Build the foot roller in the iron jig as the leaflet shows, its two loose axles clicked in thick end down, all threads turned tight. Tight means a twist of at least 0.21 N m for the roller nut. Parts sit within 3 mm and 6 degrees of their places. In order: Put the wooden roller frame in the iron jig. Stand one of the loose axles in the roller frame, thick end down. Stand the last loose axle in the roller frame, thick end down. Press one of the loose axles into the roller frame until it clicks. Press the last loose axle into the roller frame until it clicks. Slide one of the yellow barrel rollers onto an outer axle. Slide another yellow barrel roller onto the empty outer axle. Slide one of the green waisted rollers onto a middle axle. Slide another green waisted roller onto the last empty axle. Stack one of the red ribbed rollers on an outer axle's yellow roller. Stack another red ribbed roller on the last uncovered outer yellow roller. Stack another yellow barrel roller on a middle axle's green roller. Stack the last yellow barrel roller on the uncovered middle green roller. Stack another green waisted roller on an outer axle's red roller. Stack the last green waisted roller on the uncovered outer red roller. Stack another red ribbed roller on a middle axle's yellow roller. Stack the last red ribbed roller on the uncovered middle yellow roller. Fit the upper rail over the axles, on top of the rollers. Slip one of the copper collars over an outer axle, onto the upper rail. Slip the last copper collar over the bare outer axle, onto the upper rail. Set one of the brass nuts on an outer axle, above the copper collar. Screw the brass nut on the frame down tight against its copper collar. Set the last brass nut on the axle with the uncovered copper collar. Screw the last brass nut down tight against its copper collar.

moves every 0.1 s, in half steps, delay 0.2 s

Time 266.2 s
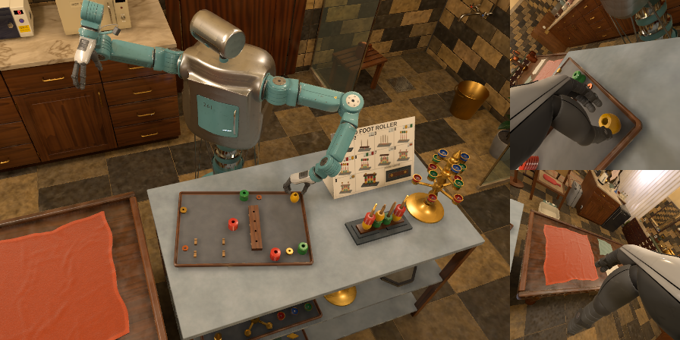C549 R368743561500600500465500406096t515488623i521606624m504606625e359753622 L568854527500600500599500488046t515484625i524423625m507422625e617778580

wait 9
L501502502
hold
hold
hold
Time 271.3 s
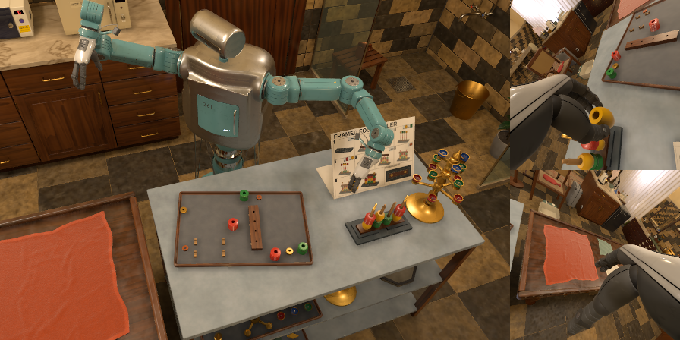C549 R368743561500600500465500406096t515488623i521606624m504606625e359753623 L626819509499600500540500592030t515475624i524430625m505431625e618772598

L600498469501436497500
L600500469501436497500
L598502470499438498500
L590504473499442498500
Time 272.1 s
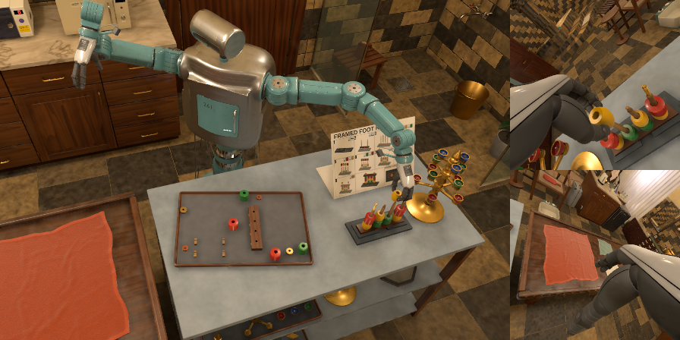C549 R368743560500600500465500406096t515488623i521606624m504606625e359752623 L662819499499600500463500593030t515475624i524430625m505431625e617769583

hold
L500502500
L500504500
L496512498497500499500t500481495i498511497m501509497
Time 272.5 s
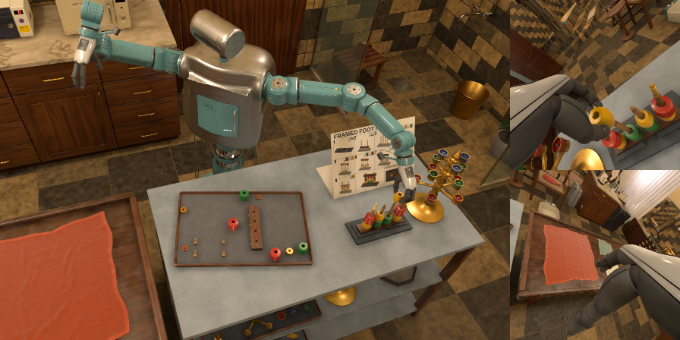C549 R368743561500600500465500406096t515488623i521606624m504606625e359752623 L663820499500600500461500592030t515475624i524430625m505431625e617769582

L495526496496500501500
L497544499
L497562499
L500578500t501487497i499507498m500506498
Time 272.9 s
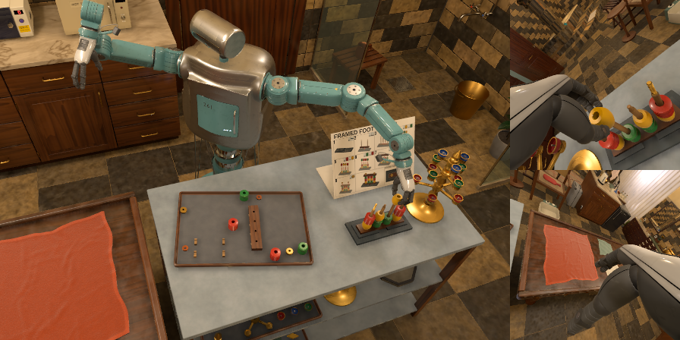C549 R368743561500600500465500406096t515488623i521606624m504606625e359752623 L662826498499600498461501592030t514476624i524431625m507431625e617770583

L500586500
L500576500t501486496
L500554500t501487497i499507499
L500528500
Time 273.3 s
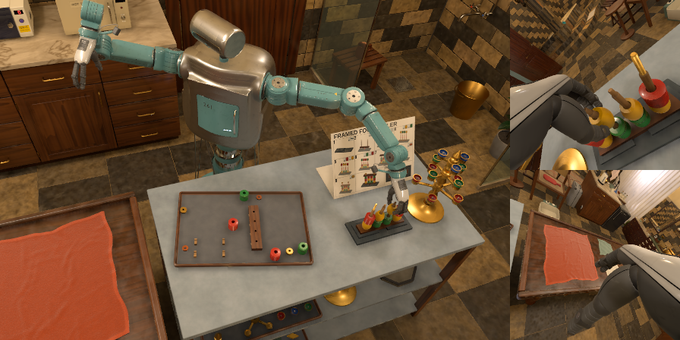C549 R368743560500600500465500406096t515488623i521606624m504606625e359752623 L662843498499600498461501592030t514476624i524431625m507431625e617774579

hold
hold
Lt502486497
Lt501490498i499505499m500504499
Lt500497500i500502500m500502500
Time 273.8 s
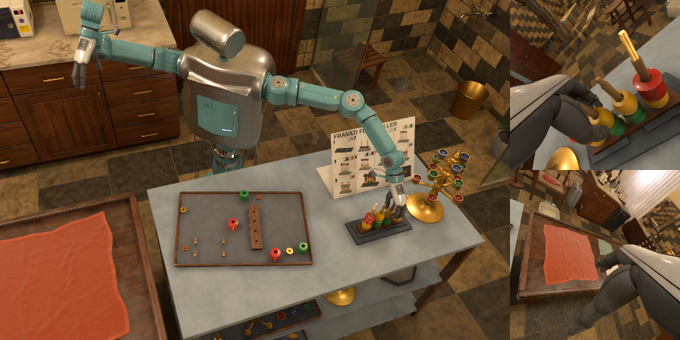C549 R368743561500600500465500406096t515488623i521606624m504606625e359752623 L662846498499600498461501592032t514477624i524430625m507431625e616775578

L500500500t500501500i500499500m500499500
Lt500501500i500499500m500499500
Lt500501500i500498500m500498500
L500498500t500502500i500497500m500497500
L500492500t500506500i500494500m500494500
L500474500t501511500i500489500m500489500
L500452500t501509500i500491500
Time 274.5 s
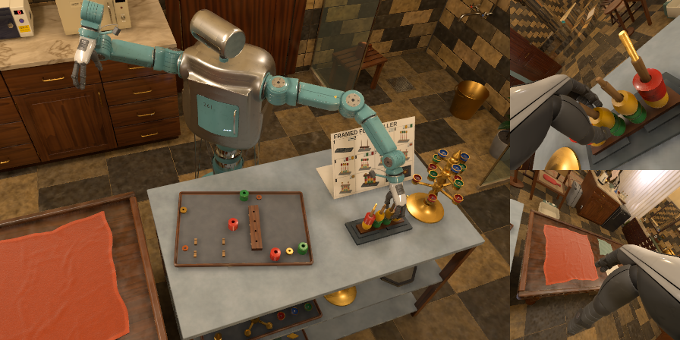C549 R368743561500600500465500406096t515488623i521606624m504606625e359752623 L662845498499600498461501592038t514480625i524426626m507427625e616774578

L500420500
L497392499500502500500e504484524
L488382503500506500500
L468392507500512500500
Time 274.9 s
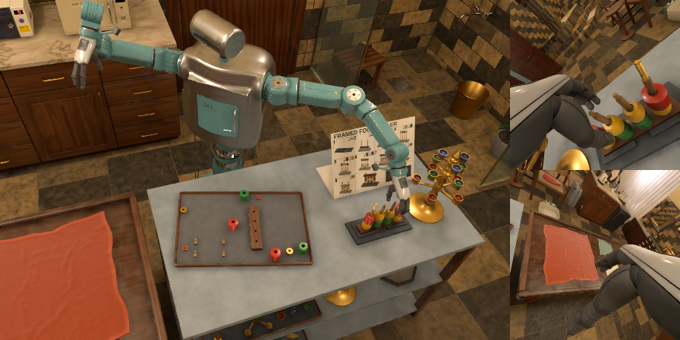C549 R368743561500600500465500406096t515488623i521606624m504606625e359752623 L662829498500600498461501592056t515488625i524418626m507418626e617771582

L430438513500524500500
L395484520500536500500
L379510523501544502500
L373518522501546502500
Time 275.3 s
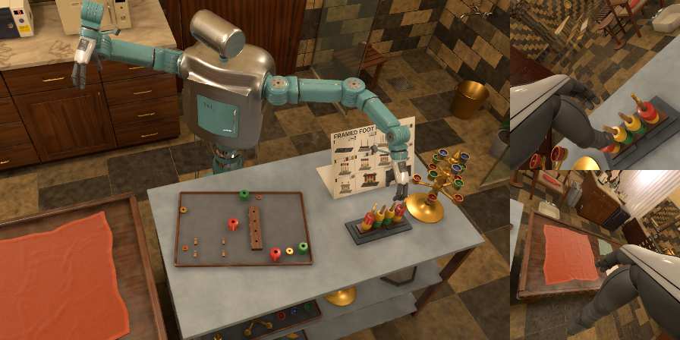C549 R368743561500600500465500406096t515488623i521606624m504606625e359752622 L648814501500600498477502597056t515488625i524418626m507418626e618767592

L371520523501546502500
L371518523501544502500
L373520522499544503500
L373524522499546503500e500512514
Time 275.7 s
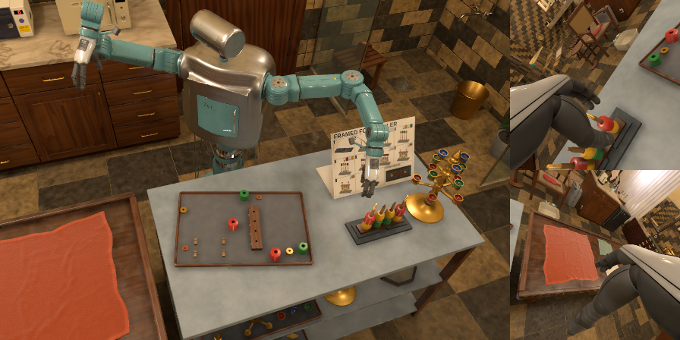C549 R368743561500600500465500406096t515488623i521606624m504606625e359752622 L621818506500600499510501600056t515488625i524418626m507418626e618766601

L373526522502546503500e502514506
L373528522502544503500e502510492
L373530522501544502500e503508486
L375532521501544502500
